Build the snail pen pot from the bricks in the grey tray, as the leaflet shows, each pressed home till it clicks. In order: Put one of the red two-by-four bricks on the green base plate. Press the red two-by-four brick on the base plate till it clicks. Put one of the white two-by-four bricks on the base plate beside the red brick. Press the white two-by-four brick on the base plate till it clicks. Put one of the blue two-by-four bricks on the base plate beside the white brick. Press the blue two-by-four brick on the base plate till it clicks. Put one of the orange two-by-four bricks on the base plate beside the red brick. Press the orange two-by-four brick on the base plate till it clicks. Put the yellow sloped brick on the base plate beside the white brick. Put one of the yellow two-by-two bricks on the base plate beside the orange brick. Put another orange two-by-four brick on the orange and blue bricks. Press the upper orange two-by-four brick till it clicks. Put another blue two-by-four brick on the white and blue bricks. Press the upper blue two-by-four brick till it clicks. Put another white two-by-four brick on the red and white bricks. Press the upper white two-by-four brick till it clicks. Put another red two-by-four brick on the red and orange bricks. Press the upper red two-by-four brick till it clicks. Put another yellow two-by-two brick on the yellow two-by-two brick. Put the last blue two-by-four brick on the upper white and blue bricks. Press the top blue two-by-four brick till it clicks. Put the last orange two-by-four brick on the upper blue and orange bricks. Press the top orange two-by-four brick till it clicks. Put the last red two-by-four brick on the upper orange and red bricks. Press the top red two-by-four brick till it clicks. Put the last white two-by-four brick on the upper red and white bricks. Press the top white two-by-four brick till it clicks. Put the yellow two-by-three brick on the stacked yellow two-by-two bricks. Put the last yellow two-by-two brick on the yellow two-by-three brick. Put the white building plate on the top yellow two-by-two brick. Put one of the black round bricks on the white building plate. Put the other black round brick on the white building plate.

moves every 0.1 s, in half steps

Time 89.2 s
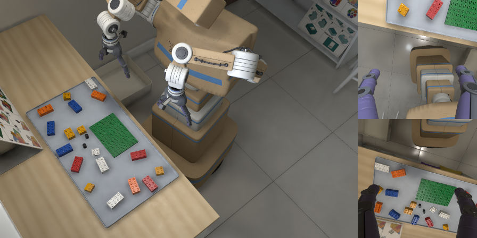C557 R449803506500600500580500440126t500426646i500574647e441735560 L511807454500600500420500560126t500575646i500426647e566738459

R502498502 L502498502
R502494502 L502496502
R502488502e502492496 L502488502e496492502
R502478502e502482496 L504478502e498482502
R504468502e502472496 L504468502e498472502
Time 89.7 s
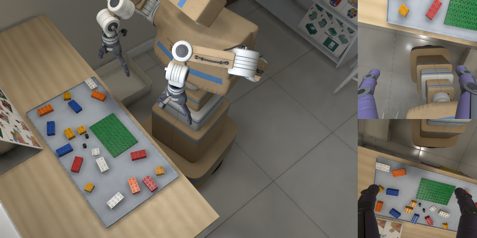C557 R449800506500600500580500440126t500426646i500574647e442733560 L511804454500600500420500561126t500575646i500426647e566736459

R504460502e504464496 L502460502e496464504
R502452502e506456498 L502452502e496456508
R502446502e510454499 L502446502e496454510
R502444502e512454497 L502444502e496454510
R502448502e508456496 L502448502e496456510
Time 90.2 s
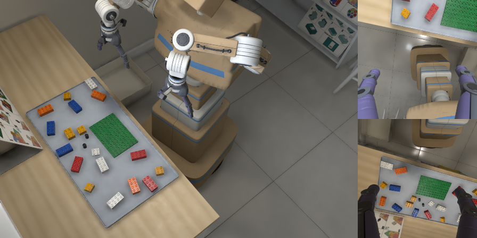C557 R449787506500600500580500440126t500426646i500574647e444721560 L511791454500600500420500560126t500575646i500426647e566724461

R502454502e506458496 L502452502e496458506
R502454500e504458496 L502454502e496458504
R502452500e504456496 L502454500e496458504
R502452502e504456496 L502452500e496458504
R502456502e502458498 L502454502e496458502
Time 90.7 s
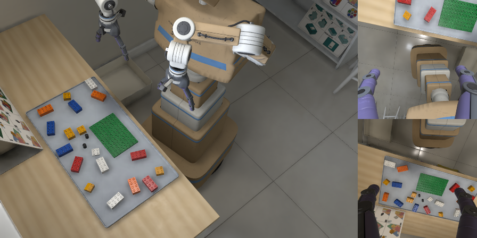C557 R449776506500600500580500440126t500426646i500574647e445709560 L511781454500600500420500560126t500575646i500426647e565713463

R502454502e502458496 L502454504e496458502
R502452502e504456496 L502454502e496458504
R502452502e504458496 L502452502e496458506
R502454502e502458496 L502454502e496458504
R502456502e502458496 L502456502e496458502
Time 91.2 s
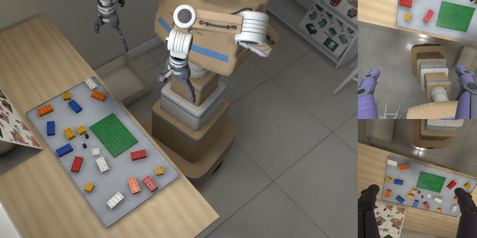C557 R449764506500600500580500440126t500426646i500574647e446698560 L511768454500600500420500560126t500575646i500426647e565701463

R502454500e502456496 L502454500e496458502
R502454502e502458496 L502454502e496458502
R502450502e504456496 L502450502e496456504
R502454502e502458496 L502454502e496458502
R502454502e502458496 L502454502e496458502
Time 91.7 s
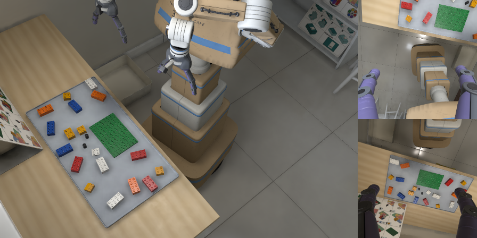C557 R449752506500600500580500440126t500426646i500574647e446686560 L511756454500600500420500561126t500575646i500426647e565689464

R502456502e502460496 L504456502e496460502
R502454502e504458496 L504456502e496460502
R502454502e502458496 L502456502e496458502
R504458502e500460496 L502458502e496460500
R504464502e496464496 L502464502e496464496
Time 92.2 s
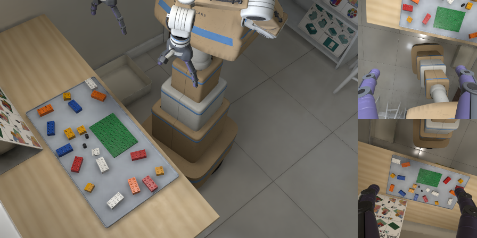C557 R449741506500600500580500440126t500426646i500574647e446675560 L511745454500600500420500560126t500575646i500426647e565678464

R502474502e492470496 L502474502e498470492
R502482502e496480496 L502482502e498480496
R502492502 Le496494500
L504496502
hold
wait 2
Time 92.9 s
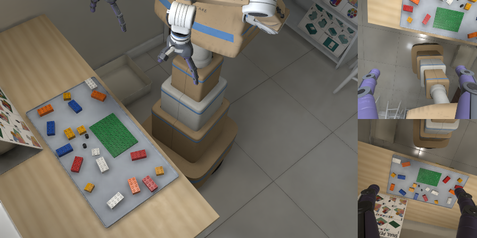C557 R449738505500600500580500440126t500426646i500574647e445670560 L511743454500600500420500561126t500575646i500426647e565674463

B500500504
B500499513
B499499526
B499498538
B499497550
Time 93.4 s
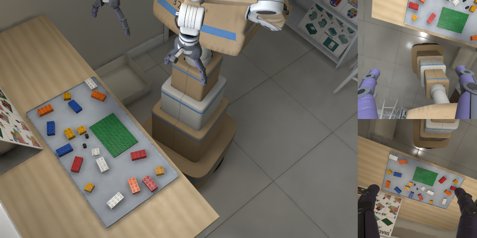C557 R453738499500600500585500447126t500426646i500574647e445670555 L519743452500600500416500553126t500575646i500426647e571674466

B499497561
B499497569
B499496575
B499496578
B499496579
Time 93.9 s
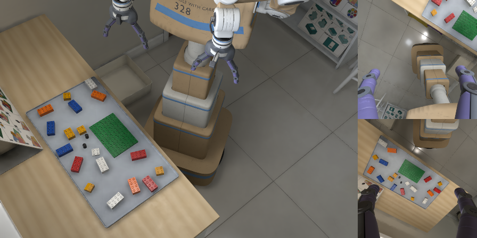C557 R468738479500600500595500470126t500426646i500574647e446670532 L544743451500600500405500530126t500575646i500426647e590674477

B498496578
B498496576
B499496571
B499496561
B499497551
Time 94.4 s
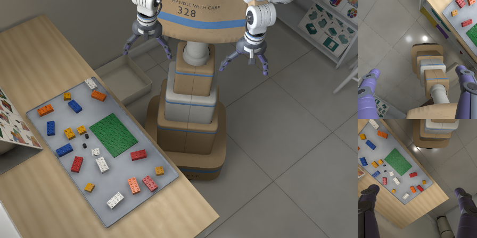C557 R487738465500600500600500495126t500426646i500574647e453670510 L568743457500600500400500505126t500575646i500426647e606674494

B499498540
B500499528
B500499515
B500499508
B500497514
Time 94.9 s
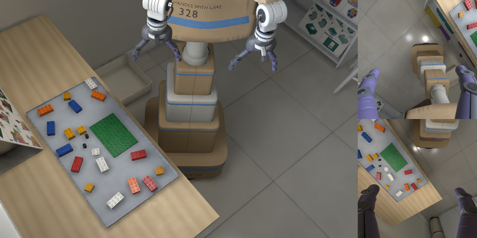C557 R494738462500600500600500503126t500426646i500574647e456670503 L575743460500600500400500497126t500575646i500426647e611674501

B501494526
B501491539
B502488551
B502486561
B502484571
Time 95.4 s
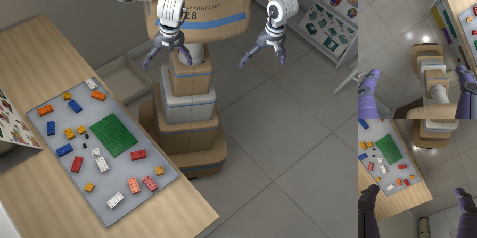C557 R505738454500600500598500520126t500426646i500574647e460670490 L585743467500600500402500480126t500575646i500426647e613674512

B503483576
B503482579
B503481581
B503482580
B503483576
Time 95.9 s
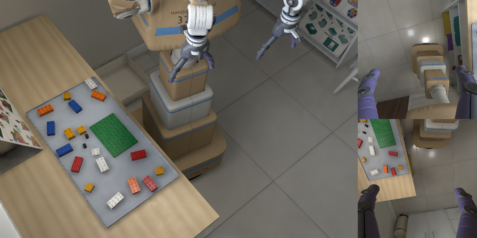C557 R523738448500600500590500544126t500426646i500574647e472670470 L597743480500600500410500456126t500575646i500426647e613674533

B502484569
B502486559
B502488550
B501492537
B501494525
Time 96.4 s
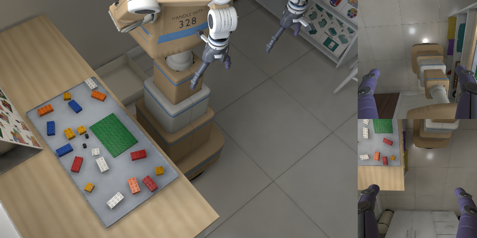C557 R539738445500600500579500562126t500426646i500574647e484670457 L605743493500600500421500438126t500575646i500426647e609674547

B500497511
hold
hold
hold
hold
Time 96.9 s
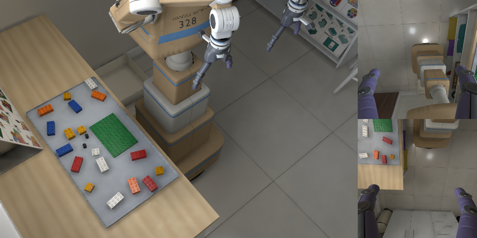C557 R539738446500600500578500563126t500426646i500574647e485670456 L605743494500600500422500437126t500575646i500426647e609674548

R494520496t500504500i500496500e497506490
R489544489t500512500i500488500e487512479
R479578479e480522465
R473602471t500510500i500489500e479538449
R472618467500498498500t500507500i500490500
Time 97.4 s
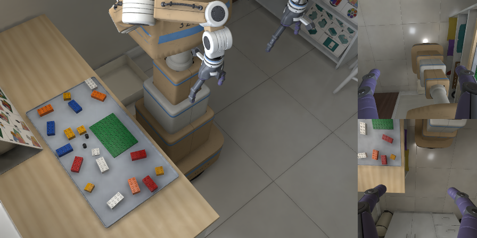C557 R535757440500600500578500563105t500439646i500560647e481674449 L605743494500600500422500437126t500575646i500426647e609674548

R472626467t500506500i500489500
R470622466t500505500i500489500
R468624466498498500500t500506500i500489500
R466620464t500507500i500489500
R462620460t500508500i500489500e484592451
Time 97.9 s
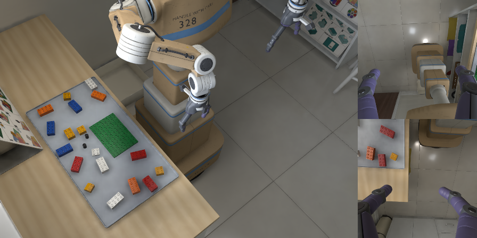C557 R528789430499600500577500564079t500449646i500544647e479693434 L605743493500600500422500437126t500575646i500426647e609674548

R454616456498498498500t500508500i500489500e470604452
R444614453t500508500i500488500e460604460
R435606449t500508500i500489500
R429598446498498500500t500507500i500494500e451582482
R423598444t500511500i500496500
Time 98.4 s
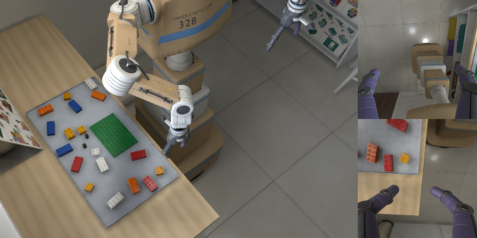C557 R512818417500600501576500565053t500461647i500530647e469717425 L605743493500600500422500437126t500575646i500426647e609674548

R421594444498498500500t500512500e454576496
R423588444t500507499i500487497
R429580448t500504499i500499499
R442564459t500502500i500501500e480550505
R459544472e486540505
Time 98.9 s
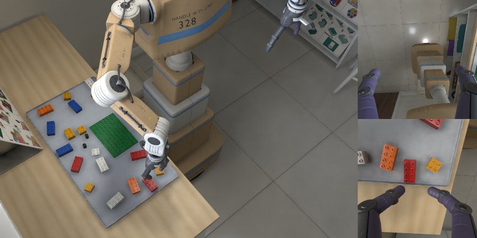C557 R495840404500600501575500566039t500471646i500526646e460733425 L605743493500600500422500437126t500575646i500426647e609674549

R481520487
R494504498
hold
hold
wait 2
R502494504
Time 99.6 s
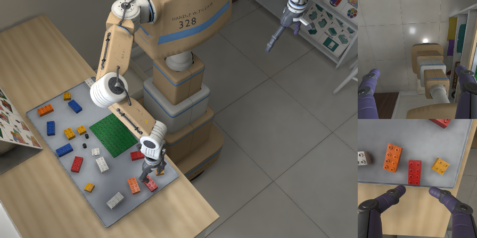C557 R493842402500600500575500566040t500472646i500528647e458735425 L605743493500600500422500437126t500575646i500426647e609674548

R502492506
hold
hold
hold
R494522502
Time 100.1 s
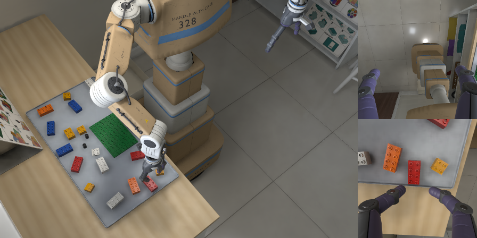C557 R493841403500600500575500566040t500472646i500528647e458735425 L605743493500600500422500437126t500575646i500426647e609674548

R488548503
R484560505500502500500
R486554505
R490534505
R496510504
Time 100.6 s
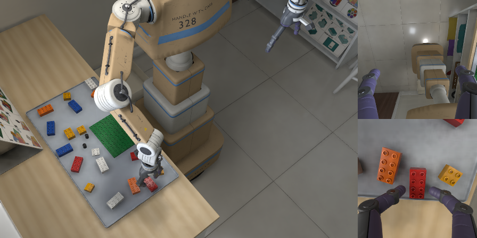C557 R490854403500600500576500565040t500472646i500528647e460743426 L605743493500600500422500437126t500575646i500426647e609674548

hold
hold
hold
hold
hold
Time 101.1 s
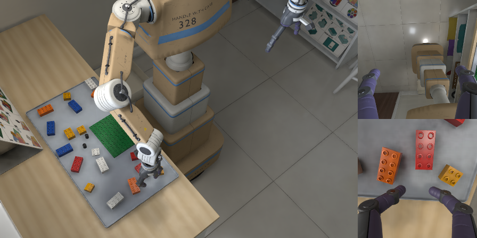C557 R490854403500600500576500565040t500472646i500528647e460743426 L605743493500600500422500437126t500575646i500426647e609674548

hold
hold
hold
R500496506
R491488518
R480482535
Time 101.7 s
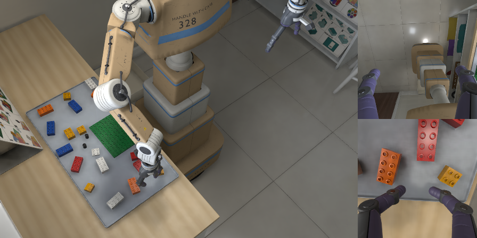C557 R489854404500600500576500565040t500472646i500528647e459743426 L605743493500600500422500437126t500575646i500426647e609674548

R463484564500502500500
R454494584
R458504574
R471512551
R487510527
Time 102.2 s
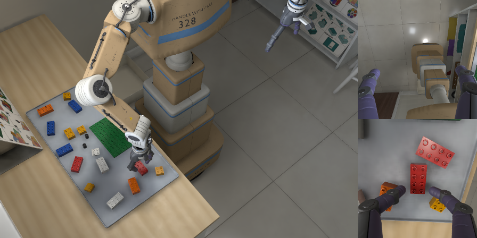C557 R480853420500600500577500564040t500472646i500528647e446741429 L604743494500600500422500437126t500575646i500426647e609674548

hold
hold
hold
R500514502
R498530502
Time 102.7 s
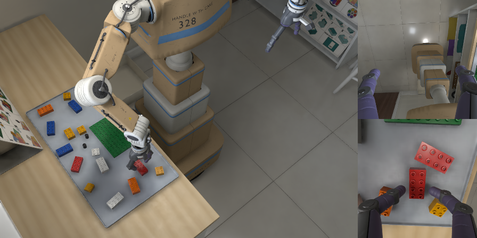C557 R479855421500600500577500564040t500472646i500528647e446743429 L605743493500600500422500437126t500575646i500426647e609674548

R500528502
R502514502t500506500i500495500
hold
Rt500506500i500495500
Rt500506500i500495500
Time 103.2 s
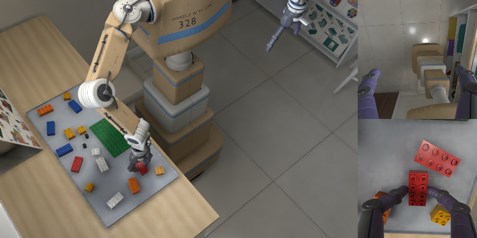C557 R479860421500600500577500564030t500477646i500524647e447745429 L605743493500600500422500437126t500575646i500426647e609674548

R500492502t500501500i500499500
R500476502t500512496i500482494
R498456506t500523489i500465483
R487448527t500532483i500455473
R473450551i500457475
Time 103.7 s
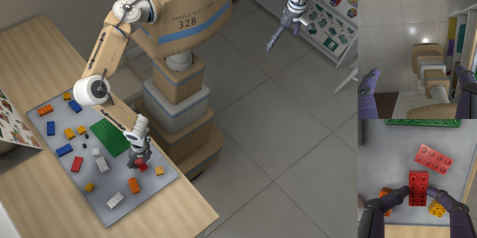C557 R478853423500600500577500564025t500480646i500522646e443741430 L605743493500600500422500437126t500575646i500426647e609674548

R458462578i500456474
R449476598
R442488609
R442498609
R445508605
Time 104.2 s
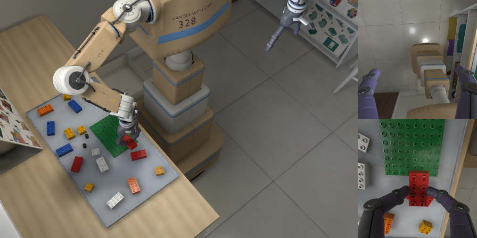C557 R465848446500600500576500564025t500481645i500522646e427739437 L605743493500600500422500437126t500575646i500426647e609674548

R451512598
R462512574e467512528
R473510551e477512523
R485506527e485504511
Re498500502
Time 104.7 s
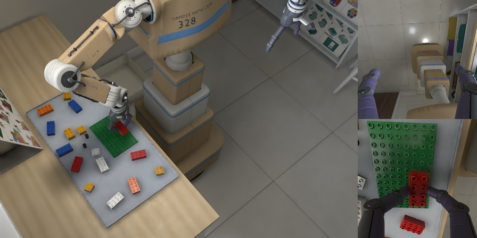C557 R456851463500600500577500564025t500481645i500522646e419742443 L605743493500600500422500437126t500575646i500426647e609674548

R500498504
hold
hold
hold
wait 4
R500514500
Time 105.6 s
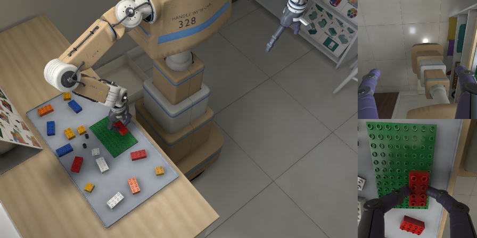C557 R456851463500600500577500564025t500481645i500522646e419741443 L605743493500600500422500437126t500575646i500426647e609674548

R500526498
R500528500
R500520502
R500516502
R500514502
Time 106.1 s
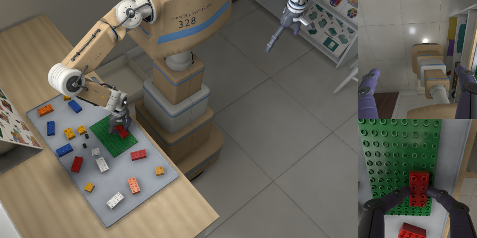C557 R456858462500600500576500564025t500481645i500522646e422745442 L605743493500600500422500437126t500575646i500426647e609674548

R500512502
R500514502t500523490i500465483
R500510502t500508497i500487496
R500506502t500499500i500501500
R498502502t500497500i500503500
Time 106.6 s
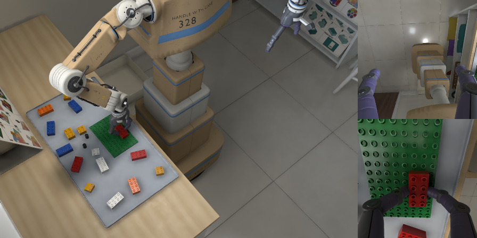C557 R456859462500600500576500564027t500479645i500523646e423746442 L605743493500600500422500437126t500575646i500426647e609674548

R498500502t500497500i500503500
R500490502
R502480504
R502472504
R500470502t500504501i500496501
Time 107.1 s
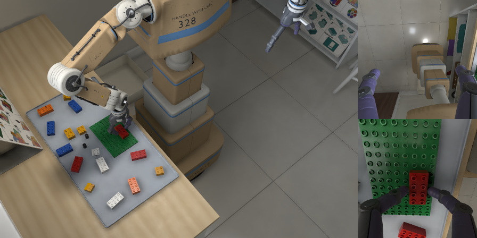C557 R456856462500600500576500564033t500477645i500526646e421744442 L605743493500600500422500437126t500575646i500426647e609674548

R500476502t500510501i500490501
R502484504t500510501i500489501
Rt500505500i500490500
R502498502t500503500
R500500502t500503499i500496498
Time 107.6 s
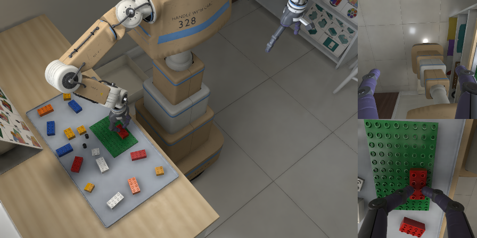C557 R456853462500600500576500564012t500486646i500514647e420743443 L605743493500600500422500437126t500575646i500426647e609674548

R500502502t500508497i500491496
R500508504t500500501i500499500
R500514504t500498501
R500520502
R500528502500498498500t500495502i500503502
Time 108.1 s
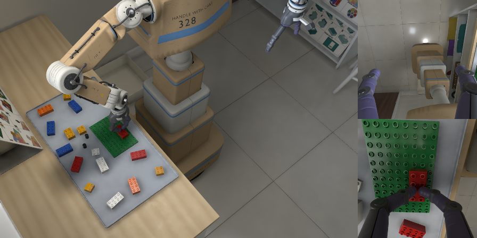C557 R456855463500600500577500564004t500489645i500509644e421744442 L605743494500600500422500437126t500575646i500426647e609674548

R500524500i500504503
Rt500494501i500511505
R496508498t500493501i500513506
R496494498t500488501i500520506
R498486500t500480501i500531506
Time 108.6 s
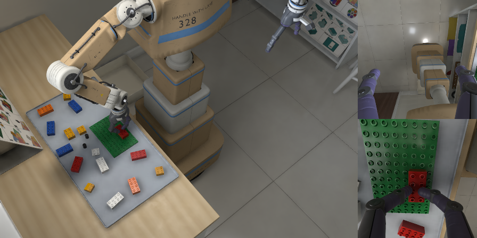C557 R456855462500600500576500565013t500481646i500511644e420744443 L605743493500600500422500437126t500575646i500426647e609674548

R502482502t500489500i500532504
R502486504t500496500i500514500
Ri500498499
R500496504i500491499
Ri500492499
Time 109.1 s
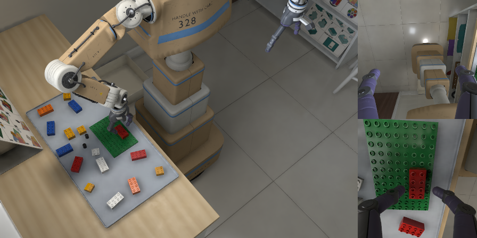C557 R456853462500600500576500565045t500471646i500533647e420742443 L605743493500600500422500437126t500575646i500426647e609674548

hold
hold
R495490488500502500500
R486484469
R473484439500508500500
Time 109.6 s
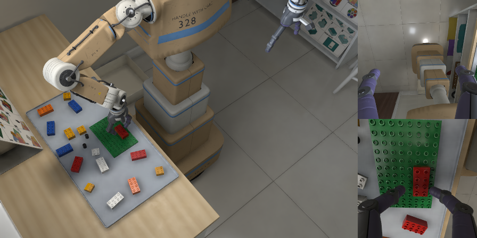C557 R455852459501600500577499564041t500471646i500528647e418740444 L605743493500600500422500437126t500575646i500426647e609674548

R462486414500512502500
R457490398500514502500
R456496390498516500500
R455506394498516500500
R459512402500516500500
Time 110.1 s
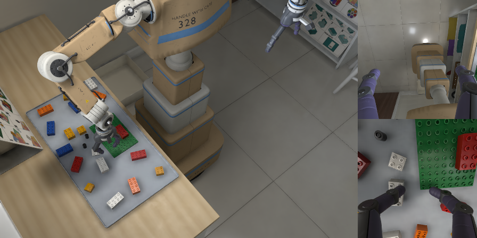C557 R444851433500600500584500554041t500471646i500528647e415735446 L605743493500600500422500437126t500575646i500426647e609674548

R472516428500510500500
R482516457498506502500
R491510482
hold
hold
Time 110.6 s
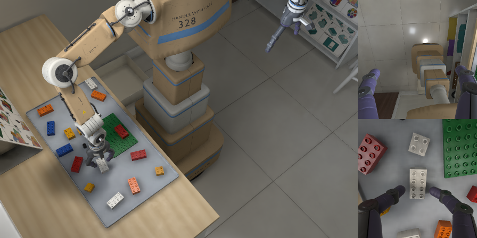C557 R440855422500600500587500549041t500471646i500528647e418738443 L605743493500600500422500437126t500575646i500426647e609674548

hold
R500514504e512506491
R500528504e521516485
R502526502e521516485
R500514504t500506500i500495500e512512493
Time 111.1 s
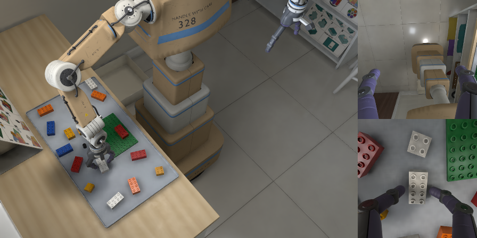C557 R440859422500600500587500549041t500471646i500528647e421740441 L605743493500600500422500437126t500575646i500426647e609674548

hold
Rt500506500i500495500
Rt500506500i500495500
R500492502t500506500i500495500
R500476502t500506498i500491498
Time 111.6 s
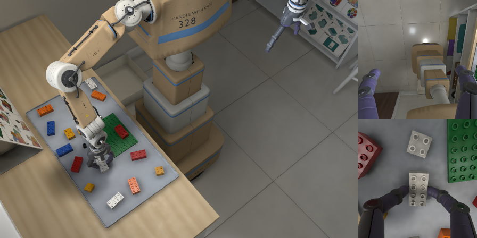C557 R440860422500600500587500549029t500479647i500524647e421740441 L605743493500600500422500437126t500575646i500426647e609674548

R502458506500504500500t500517493i500473489
R509450526500522500500t500527486i500459477
R516452547500546500500t500530484i500455473
R519466559500570500500t500531484i500455473
R521482561500586500500
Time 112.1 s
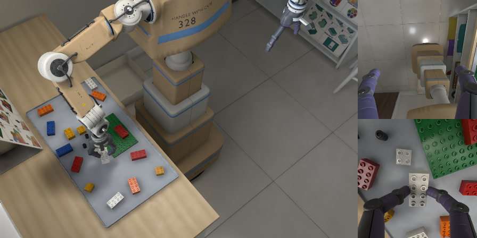C557 R442850430500600499598500522025t500481645i500522646e414734446 L605743494500600500422500437126t500575646i500426647e609674548

R521492563500594498500
R519496561500598498500
R521500563502598500500
R523502565502592500500
R519506557500572500500
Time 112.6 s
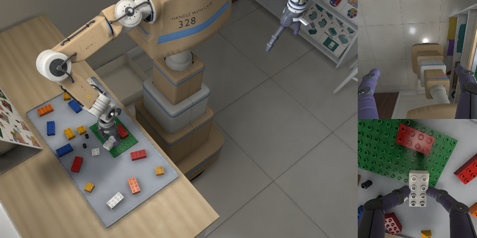C557 R447850446500600500581500441025t500481645i500522646e414735447 L605743493500600500422500437126t500575646i500426647e609674548

R514510545500550498500
R507508526500526498500
hold
hold
hold
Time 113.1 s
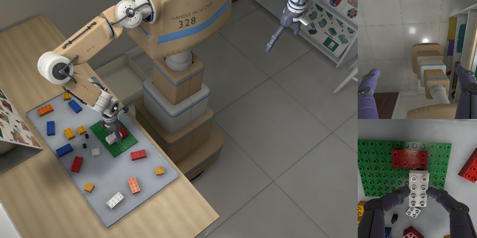C557 R449851451500600500565500424025t500481645i500522646e414737446 L605743493500600500422500437126t500575646i500426647e609674548

R500510502
R498524504
R500528506
R502520506
R504514504500500500500e517514489
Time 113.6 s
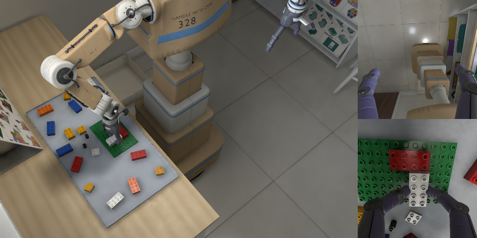C557 R449856452500600500565500424025t500481645i500522646e417740445 L605743493500600500422500437126t500575646i500426647e609674548

R502514504e517510487
R502512502
R500512502t500523489i500464482
R500510502t500508497i500487496
R500504502t500499500i500501500
